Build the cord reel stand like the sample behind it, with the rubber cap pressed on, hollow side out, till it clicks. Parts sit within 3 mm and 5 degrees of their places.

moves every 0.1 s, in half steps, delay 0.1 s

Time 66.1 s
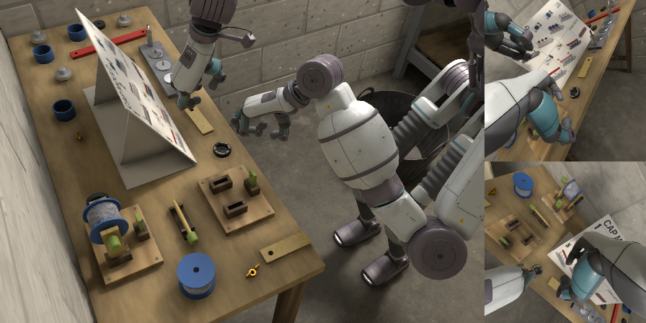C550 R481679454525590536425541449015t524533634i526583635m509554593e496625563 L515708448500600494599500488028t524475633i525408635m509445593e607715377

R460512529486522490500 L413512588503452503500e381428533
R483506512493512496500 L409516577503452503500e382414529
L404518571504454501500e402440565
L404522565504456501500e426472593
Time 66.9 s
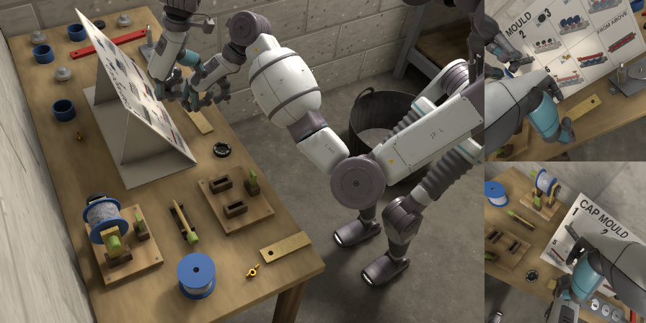C550 R472682461538590519419543459015t524533634i526583635m509554593e499630573 L480714479501600499587500548028t524475633i525408635m509445593e569697405

hold
L500502498
R500500500
hold
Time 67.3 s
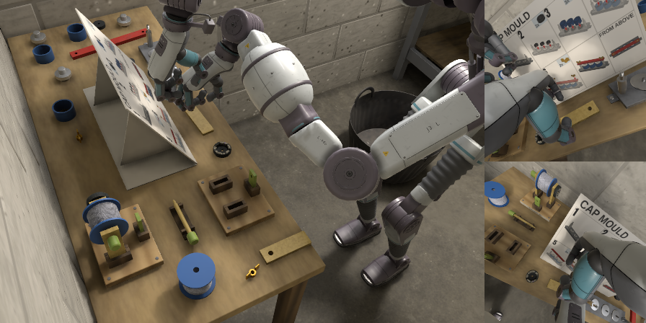C550 R472682460538591519419542459015t524533634i526583635m509554593e499630573 L477715480500600500585500553028t524475633i525408635m509445593e566694406

hold
L497506505e496492501
L490514514e489484502
L483526527e478468505
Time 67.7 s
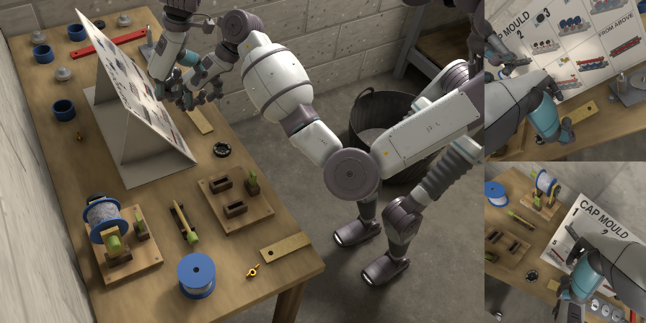C550 R472682460538591519419543459015t524533634i526583635m509554593e499630573 L477715481500600500585500552028t524475633i525408635m509445593e566693406

L479540536e469460507
L476544537e471458509
L482548533e477466511
L489542520e483470504
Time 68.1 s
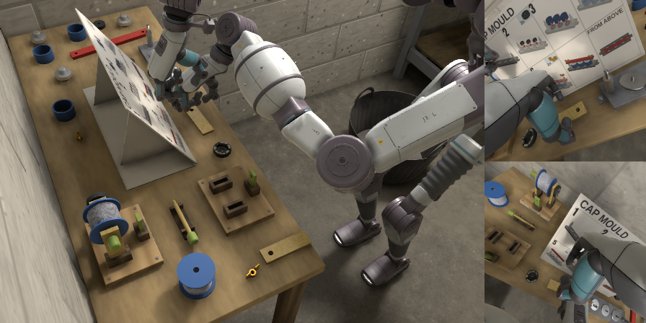C550 R472682460538590520419543459015t524533634i526583635m509554593e499630573 L473722487500600499585500552028t524475633i525408635m509445593e561686407

L496540509e487476495
L498532501e492482492
L498524500e494484492
L500516498e493484494
